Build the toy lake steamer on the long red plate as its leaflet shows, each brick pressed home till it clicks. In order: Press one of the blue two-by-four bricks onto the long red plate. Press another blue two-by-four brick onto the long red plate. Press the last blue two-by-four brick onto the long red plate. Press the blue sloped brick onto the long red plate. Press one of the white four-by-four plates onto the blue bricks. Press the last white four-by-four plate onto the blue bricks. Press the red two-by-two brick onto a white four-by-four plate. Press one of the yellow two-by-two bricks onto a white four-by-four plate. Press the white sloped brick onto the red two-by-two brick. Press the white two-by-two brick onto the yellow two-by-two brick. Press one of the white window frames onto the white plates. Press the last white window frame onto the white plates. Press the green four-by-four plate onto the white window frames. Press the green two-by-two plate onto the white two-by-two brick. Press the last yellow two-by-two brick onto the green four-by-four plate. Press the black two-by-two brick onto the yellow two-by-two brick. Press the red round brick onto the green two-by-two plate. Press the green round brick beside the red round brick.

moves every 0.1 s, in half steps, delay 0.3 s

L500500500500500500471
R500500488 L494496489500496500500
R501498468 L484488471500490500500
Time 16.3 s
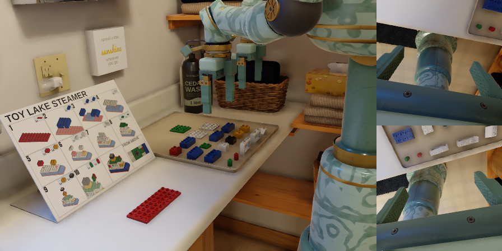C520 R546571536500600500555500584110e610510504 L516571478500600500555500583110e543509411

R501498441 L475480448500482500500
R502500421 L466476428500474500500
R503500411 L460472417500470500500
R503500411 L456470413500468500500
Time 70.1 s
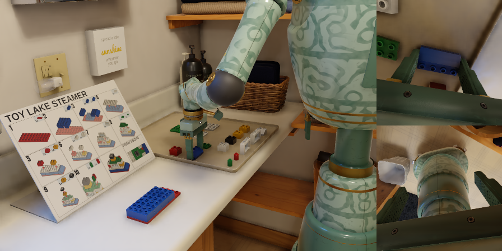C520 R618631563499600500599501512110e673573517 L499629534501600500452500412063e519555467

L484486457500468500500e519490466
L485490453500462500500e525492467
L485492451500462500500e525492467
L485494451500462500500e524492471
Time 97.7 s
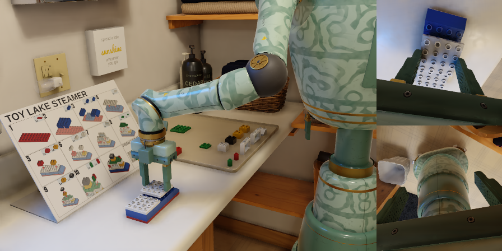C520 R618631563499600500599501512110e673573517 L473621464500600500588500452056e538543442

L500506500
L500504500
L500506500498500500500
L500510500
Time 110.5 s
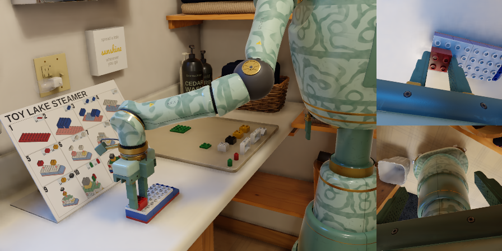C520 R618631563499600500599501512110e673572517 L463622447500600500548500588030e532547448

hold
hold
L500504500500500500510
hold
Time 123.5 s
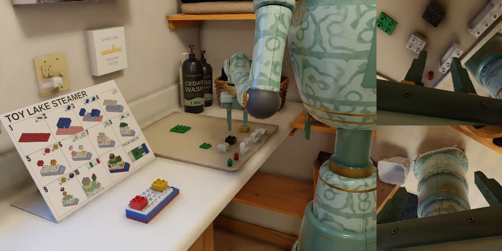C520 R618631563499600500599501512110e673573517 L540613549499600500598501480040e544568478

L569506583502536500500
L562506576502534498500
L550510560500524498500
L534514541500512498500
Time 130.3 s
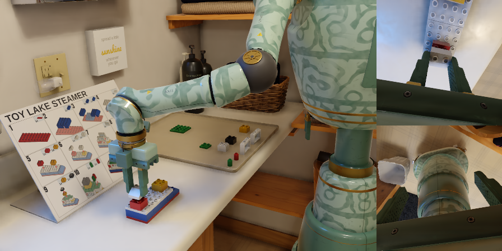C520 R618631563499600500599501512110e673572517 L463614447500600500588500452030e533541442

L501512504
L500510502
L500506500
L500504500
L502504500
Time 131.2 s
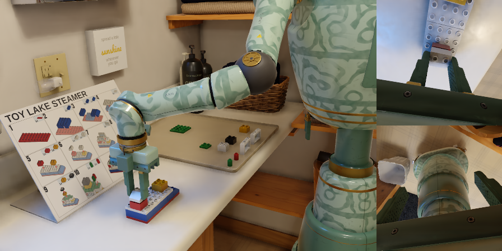C520 R618631563499600500599501512110e673572517 L463616447500600500588500452030e532542443

hold
hold
L502510500
L502504500
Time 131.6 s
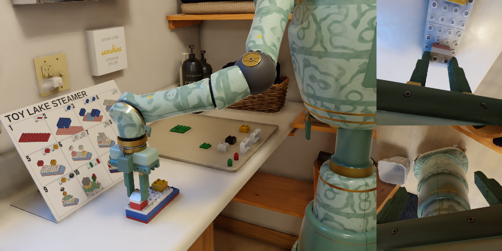C520 R618631563499600500599501512110e673572517 L463617447500600500588500452030e532542444

hold
hold
hold
L502504500500500500518
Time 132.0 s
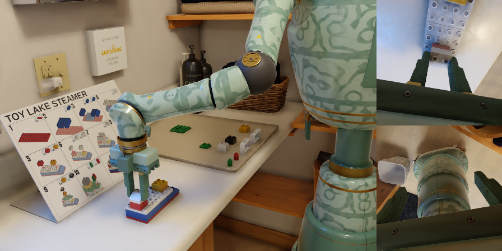C520 R618631563499600500599501512110e673572517 L463617447500600500588500452030e532542443

hold
hold
hold
L500486502
L500466502
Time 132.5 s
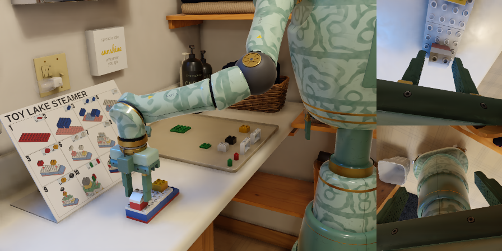C520 R618631563499600500599501512110e673572517 L463618447500600500588500452048e533542443

L512454516e515488484
L530454545e531506493
L544468571500498500500e542522504
L554488587e539524510
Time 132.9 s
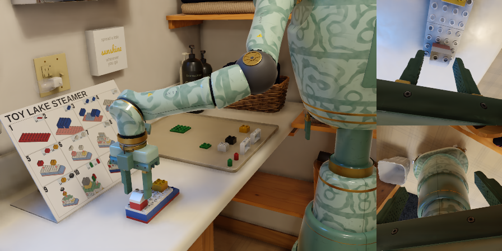C520 R617631563499600500599501512110e673572517 L463613448500600500588500452048e534540441

L557502591e533520509
L557508591e527520512
L557508591e522522515
L557508591e519524519
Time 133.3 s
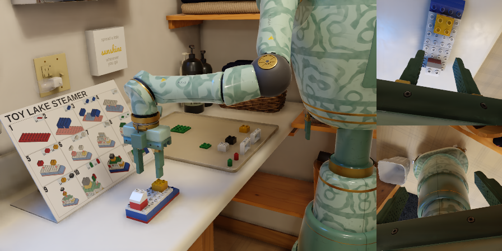C520 R618631563499600500599501512110e673572517 L471608461499600500588501452048e541544442

L559508594e515526522
L559508594500498498500e512526526
L557508591e510528530
L557508591e504526531
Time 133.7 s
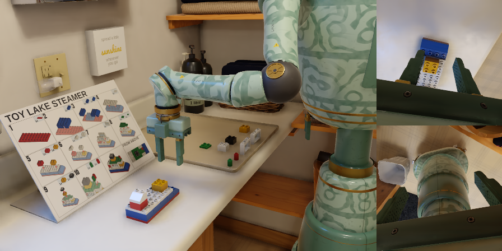C520 R618631563499600500599501512110e673573517 L485609483499600500588501452048e548550446

L557508591e496524528
L555508591
L557508591
L557506591
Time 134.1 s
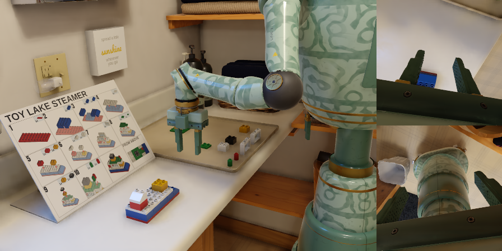C520 R618631563499600500599501512110e673572517 L498611503500600499588500453048e549555452

L557506591e513538563
L555508591502498498500e518538569
L554508587e518532567
L551508580e517526563
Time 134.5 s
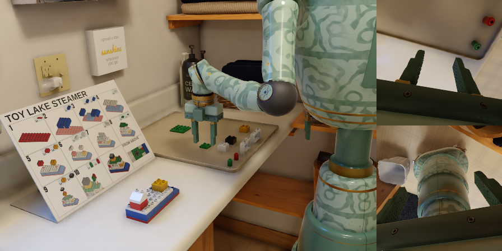C520 R618631563499600500599501512110e673573517 L510613522500600499588500453048e550563464

L541512565500500500500
L528516545
L515514522
hold
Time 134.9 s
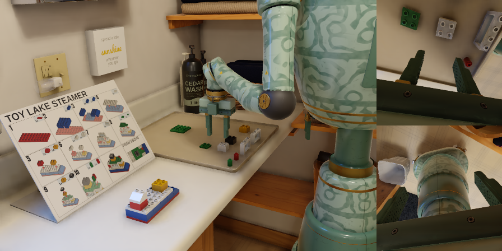C520 R618631563499600500599501512110e673572517 L522615540500600500589500454048e553569477

L502502500
L500500500
hold
L500510500
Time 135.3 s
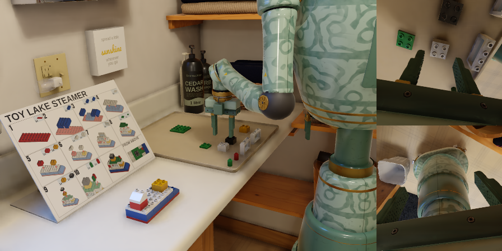C520 R618631563499600500599501512110e673572517 L524617545500600500589500454048e554570479

L500532500
L500544498
L500540498
L500532500
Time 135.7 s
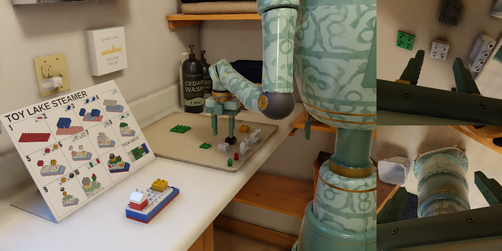C520 R618631563499600500599501512110e673572517 L524619545500600500589500454048e553569479

L502522500
L500512500
hold
hold
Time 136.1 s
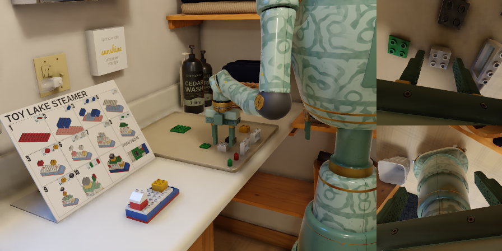C520 R618631563499600500599501512110e673573517 L524627545500600500589500454048e551569478

hold
L500500500500500500460
L500500500500500500460
L500498500500500500460
L500498500500500500490
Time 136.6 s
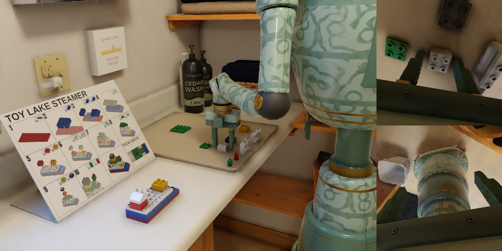C520 R618631563499600500599501512110e673572517 L524629545500600500589500454048e551569478

L499490496500500500490
L495472491500500500490
L482462471
L464466442
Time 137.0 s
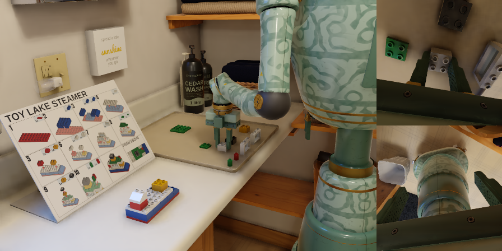C520 R618631563499600500599501512110e673573517 L524628545500600500589500454030e551569477

L449474422
L444482413e483468435
L444486411e487466435
L442486411e485462437
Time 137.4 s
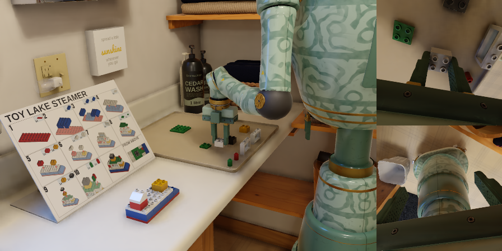C520 R618631563499600500599501512110e673572517 L519621536500600500589500454030e549565469

L442484411500502500500e484460441
L442486411e488458446
L442486411e491458452
L442486411498500502500e492460458
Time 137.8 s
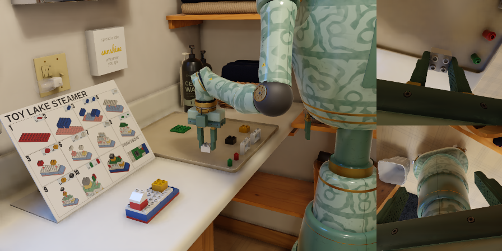C520 R618631563499600500599501512110e673573517 L506618517500600500589500454030e545557455

L442486411e493462463
L442486411500502502500e493466467
L442486411e490468472
L444486411e487470478
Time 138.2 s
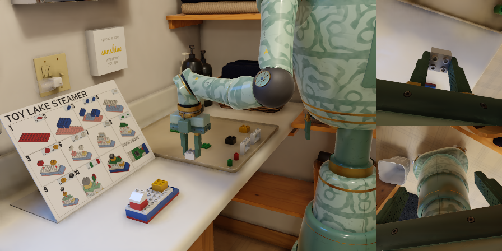C520 R617631563499600500599501512110e673572517 L495615500500600500588500453030e544550447

L446488415e491486491
L452494426e497506506
L466502444e499510510
L482514469e497510510
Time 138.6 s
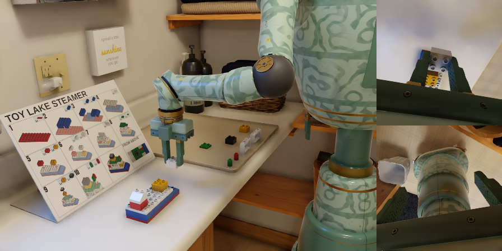C520 R617631563499600500599501512110e673573517 L481612478500600500588500452030e541543441

L494516487
L499508496498502500500
hold
L500500500500500500500
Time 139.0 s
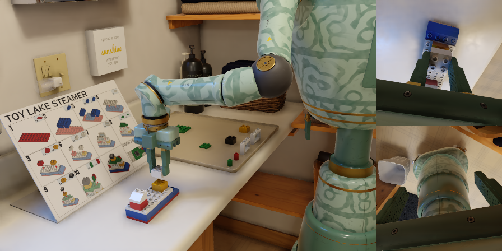C520 R618631563499600500599501512110e673573517 L474613468500600500588500452030e541545443

hold
L502502502
L502508502
L500512500
L500508500
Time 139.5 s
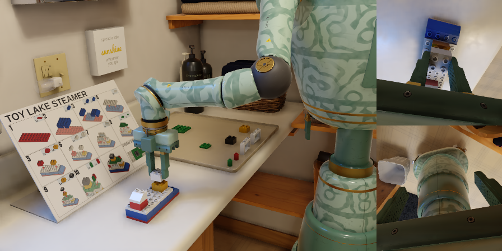C520 R618631563499600500599501512110e673573517 L474614468500600500588500452030e541545443

L500504500
L502504500
L502506500
L500508500
